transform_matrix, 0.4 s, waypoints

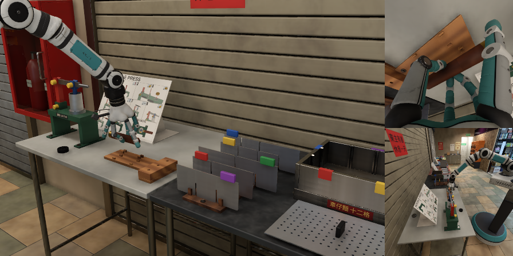R 579 473 95, 13 15 -98, 62 76 19, 25, tips 0 -22 146, 98 -32 141, 9 17 145, -9 17 145, -96 -31 143. Base. Camera 815 -1001 615, 2 95 -31, 100 -3 -2
matrix: -0.773 0.622 0.125 0.579 0.635 0.758 0.148 0.473 -0.003 0.194 -0.981 0.095; gripper: 0.025; thumb: 0.000 -0.022 0.146; index: 0.098 -0.032 0.141; middle: 0.009 0.017 0.145; ring: -0.009 0.017 0.145; little: -0.096 -0.031 0.143
base: 0.000 0.000 0.000

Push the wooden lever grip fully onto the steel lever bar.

matrix: -0.775 0.519 0.362 0.550 0.632 0.652 0.418 0.542 -0.019 0.553 -0.833 0.165; gripper: 0.010; thumb: 0.000 0.001 0.131; index: 0.095 -0.031 0.143; middle: 0.005 -0.002 0.135; ring: -0.005 -0.003 0.135; little: -0.100 -0.032 0.139
